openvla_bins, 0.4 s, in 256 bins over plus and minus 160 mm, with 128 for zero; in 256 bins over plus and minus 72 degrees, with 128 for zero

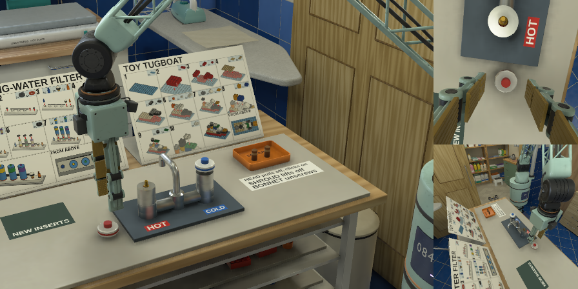R -250 113 1487, 1 89 45, 48 39 -79, 68. Camera 886, 1 -90 -44

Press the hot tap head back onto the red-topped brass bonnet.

122 153 135 128 128 128 98
